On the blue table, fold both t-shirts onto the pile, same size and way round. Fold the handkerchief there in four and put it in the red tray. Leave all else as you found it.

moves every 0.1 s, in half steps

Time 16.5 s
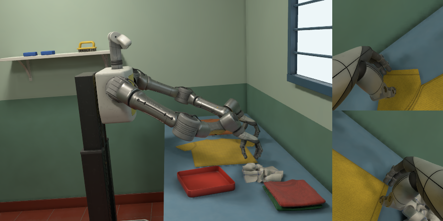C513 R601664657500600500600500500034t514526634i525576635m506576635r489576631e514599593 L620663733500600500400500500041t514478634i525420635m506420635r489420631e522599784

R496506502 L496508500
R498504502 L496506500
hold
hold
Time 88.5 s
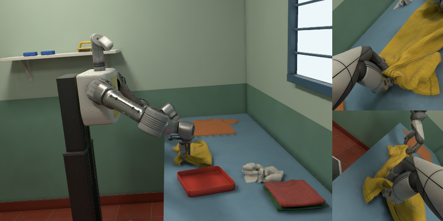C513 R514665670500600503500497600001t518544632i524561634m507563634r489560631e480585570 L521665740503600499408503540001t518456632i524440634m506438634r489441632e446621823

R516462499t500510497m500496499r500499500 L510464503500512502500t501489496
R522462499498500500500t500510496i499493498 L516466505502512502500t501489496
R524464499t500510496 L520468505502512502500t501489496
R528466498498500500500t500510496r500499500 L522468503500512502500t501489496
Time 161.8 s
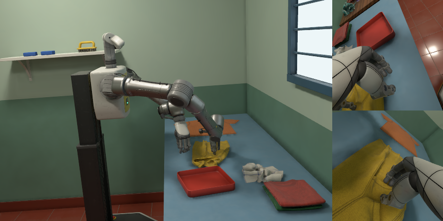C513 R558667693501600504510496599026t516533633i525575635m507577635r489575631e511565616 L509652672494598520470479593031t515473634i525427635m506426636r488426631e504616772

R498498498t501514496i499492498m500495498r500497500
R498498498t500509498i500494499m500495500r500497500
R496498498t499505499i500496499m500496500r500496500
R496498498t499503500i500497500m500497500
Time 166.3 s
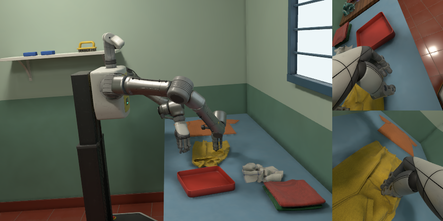C513 R561661691500600504510496599000t517544636i525555636m507554636r489552632e511561615 L509652672494598520470479593031t515473634i525427635m506426636r488426631e504616772

R496498502t497481499i501521500m501520500r500521501
Rt497479499i501521500m499522500r500523500
R496496504502500500500t497481498i499520499m499514498
R496496504i499512499m499511499r500511499
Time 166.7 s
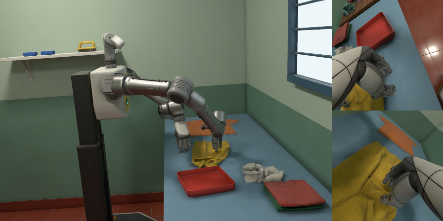C513 R560661691500600504510496599035t514525635i526575636m507576636r489575632e511561615 L509652672494598520470479593031t515473634i525427635m506426636r488426631e504616772

R494496504502500498500r500507499
Rt500498500i500502499
R494498504502500500500m500501500
R494498502r500501500
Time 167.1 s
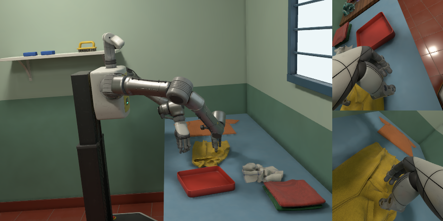C513 R560661691500600506510494599046t514520634i525582636m506582635r489582631e510562614 L509652672494598520470479593031t515473634i525427635m506426636r488426631e504616772

R494496502502500500500
R496496504
R496496504502500498500
hold
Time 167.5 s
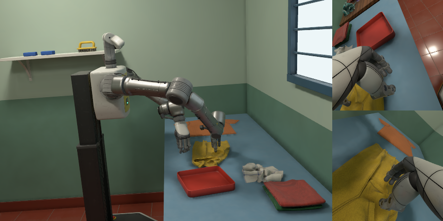C513 R559660692500600507510493599046t513520634i525582635m506582635r489582631e509562613 L509652672494598520470479593031t515473634i525427635m506426636r488426631e504616772

R496498502
hold
R496498502
hold
hold
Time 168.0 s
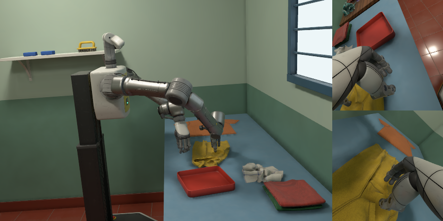C513 R559661692501600507510492599046t513520634i525582635m506582635r489582631e509562613 L509652672494598520470479593031t515473634i525427635m506426636r488426631e504616772

R498500502t500501500i500499500m500499500r500499500
R500502502t500504500i500498500
R502506502t500501500i500499500
R502508502
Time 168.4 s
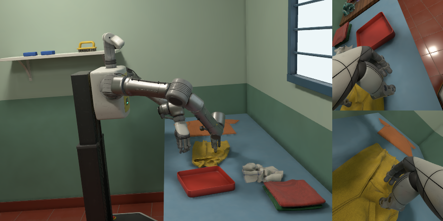C513 R559662692501600508510492599043t514522634i525580635m506581635r489581631e509563613 L509652672494598520470479593031t515473634i525427635m506426636r488426631e504616772

R502512502
R504514502500502500500
R504516502
R504514504
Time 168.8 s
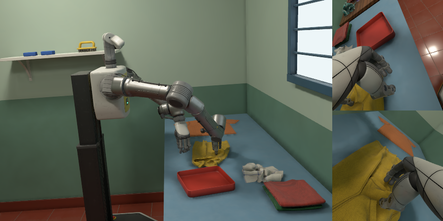C513 R560665692500600508511492599044t514521634i525580635m506581635r489581631e510566614 L509652672494598520470479593031t515473634i525427635m506426636r488426631e504616772

R502512502
R502510502
R502508502
R500504502
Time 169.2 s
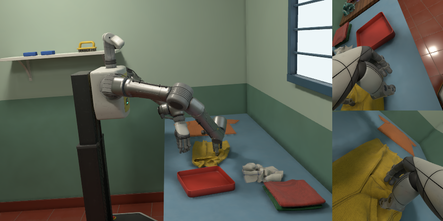C513 R561667692501600508511492599043t514521634i525580635m506581635r489581631e510569615 L509652672494598520470479593031t515473634i525427635m506426636r488426631e504616772

R498502502
Rt500501500i500498500m500498500r500499500
R498502500t500502500m500499500r500496500
R498502496t500509499i500495499m500497499r500494500
R498502496t501516497i499492498m500496499r500494500
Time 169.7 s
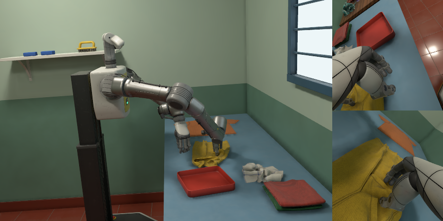C513 R561667691501600507511493599037t514525633i525577635m506579635r489577631e510569615 L509652672494598520470479593031t515473634i525427635m506426636r488426631e504616772

R496502496502500500500t501517497i499491498m500495499
R496502496t501513497i499493499m500495499r500497500
Rt500508498i500494499m500495499r500496500
R498498498t499505499i500495500m500495500r500496500
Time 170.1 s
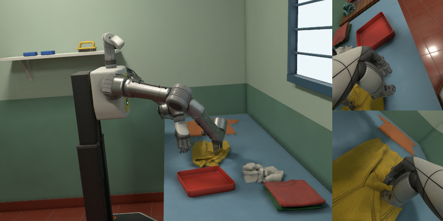C513 R561668690501600508511492599014t517540630i524568633m506573634r489572631e509569614 L509652672494598520470479593031t515473634i525427635m506426636r488426631e504616772

R496498496t499504500m500496500r500496500
R496498496t499504500i500496500m500496500r500496500
R496498496t499505499i500496499m500496499r500496500
R498498496t499505499i500495499m500496500r500496500
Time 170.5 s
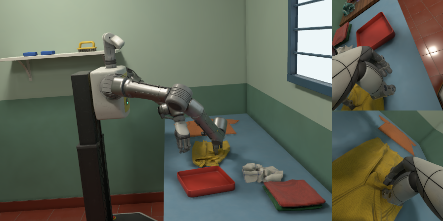C513 R561668689501600508511492599006t518544631i524564633m506568634r489567631e509569613 L509652672494598520470479593031t515473634i525427635m506426636r488426631e504616772

R498500496t499505499m500497500r500496500
R496500496t499504499i500496499m500497500
R496500496t499505498i499495499r500497500
R496500494t499505498m500497499
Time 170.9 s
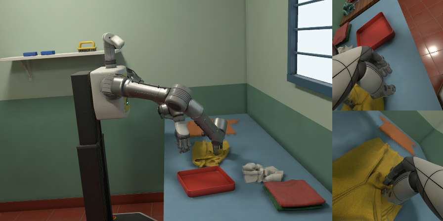C513 R561668688501600508511492599003t518545631i524563634m506565634r489564631e508570613 L509652672494598520470479593031t515473634i525427635m506426636r488426631e504616772

R498502494t499505499r500498500
R498502494t499505499i500494499
R496502496t499506499m500498500r500499500
Rt500506498i499493498m500497500r500498500
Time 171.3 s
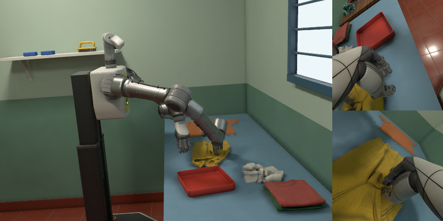C513 R560668687501600508511492599002t518546631i525563635m506565634r489562631e508570612 L509652672494598520470479593031t515473634i525427635m506426636r488426631e504616772

Rt500507498i499493498m500496500
R498502500t500507497r500498500
Rt500507498i499492498m500496499
Rt500508498r500498500
Rt500508497
Rt500509497i499491497m500496499r500498500
Rt500509497m500495499
Rt500509497
Rt500509497i499490497
Rt500509497r500499500
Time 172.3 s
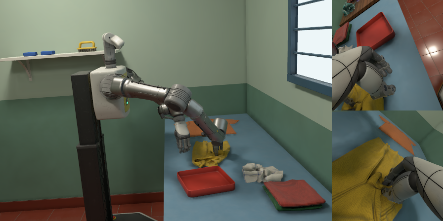C513 R561668687501600508511492599001t518546632i525563635m507563635r489558631e508570612 L509652672494598520470479593031t515473634i525427635m506426636r488426631e504616772

R500498502t500509497 L502500500
R502492504498502500500t500510496i498490497m499495498 L508502498
R506484506496502500500t500510496r500499500 L514504495
R512476509494504500500t500511496m500495498 L520506493
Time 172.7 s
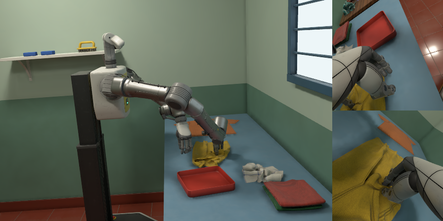C513 R562666687501600507512493599001t518545632i525562635m506562635r489557631e508568612 L512653671494598520470479593031t515473634i525427635m506426636r488426631e504616771

R518472507494506500500t501511496m500495498r500499500 L525508491
R520476505496508500500t501511496i499490496 L531508492
R524478503496510500500t501512496 L537508490
R526480502496510500500t501512496 L539510490
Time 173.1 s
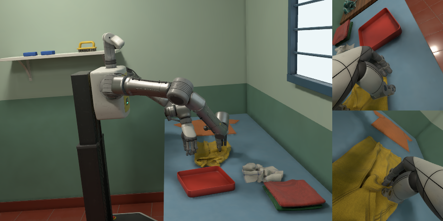C513 R567662688501600503518497598000t518545633i525561635m506561635r489557631e511563615 L519655669493598520470479593031t515473634i525427635m506426636r488426631e505614769

R528482500494510500500t501512496 L539510490
R530484500494512500500t501512496m500495498r500499500 L535510492
R532484498496512500500t501512496 L524512495
R530486498498512502500t501512496 L514516499
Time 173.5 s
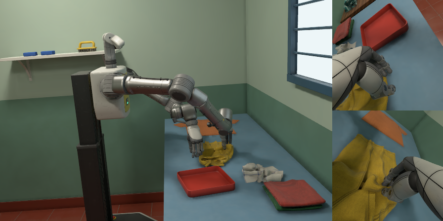C513 R574659687500600500527500596000t518545633i526561635m506561635r489556631e513559619 L526658667493598520470479593031t515473634i525427635m506426636r488426631e505612767

R530486496498512500500t501512495i498490497 L506522500
R530486494498512500500t501512495m500494498 L502526502
R529488492500510498500t501512495r500499500 L500528502
R524488493500508498500t501513495i498490496 L500526502
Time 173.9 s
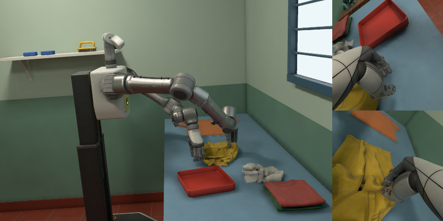C513 R580657685500600500534500594000t518544633i525560636m507561635r489556632e514558621 L527664667494598520470479593031t515473634i525427635m506426636r488426631e504614766

R518492495500508498500t501514495i498490496 L498522502
R512494497t501514495 L498516502
R506496500498502500500t501514495
R500496502t501514495
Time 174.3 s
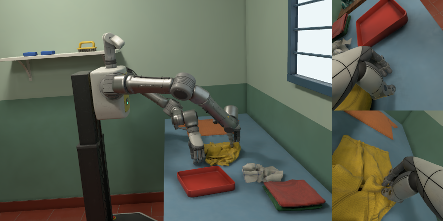C513 R583656685500600499537501593000t518544633i526560635m507561636r489555632e514558622 L527667667494598520470479593031t515473634i525427635m506426636r488426631e503616766

Rt501514495
Rt501514495
Rt501514494r500499500
R502498500500502500500t501514494
R506498496502504500500t501514494
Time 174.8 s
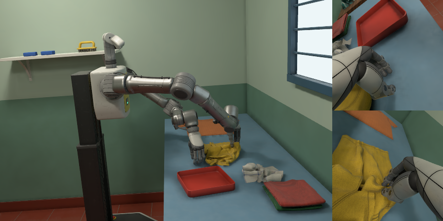C513 R583656684500600499538500593000t518544633i526560635m507561636r489555632e515558622 L527667667494598520470479593031t515473634i525427635m506426636r488426631e503616766

R510498495502506500500t501514495
R517498491500508500500t501514495
R523498489500510500500t501514495
R525498487500512500500t501514495
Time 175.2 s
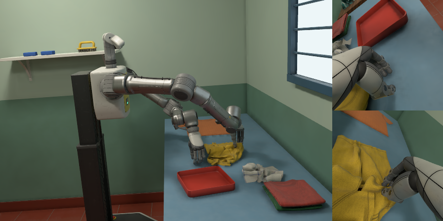C513 R588656682500600500544500590000t518544633i526560635m507561636r489554632e515559623 L527667667494598520470479593031t515473634i525427635m506426636r488426631e503616766

R525498487500512500500t501514495
R525498487500512500500t501514495
R525500487500510498500t501514494
R527502488500510498500t501514494
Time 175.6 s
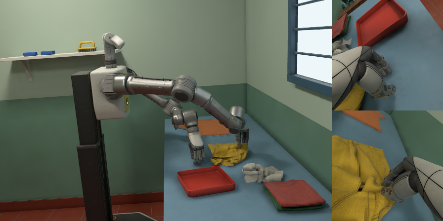C513 R594656679500600501551499586000t518544633i526560635m507561636r489554632e516561625 L527667667494598520470479593031t515473634i525427635m506426636r488426631e503616766

R527504488500510500500t501514494
R527506490500510500500t501514495
R523506491498510498500t501514495
R518506493498508498500t501514495
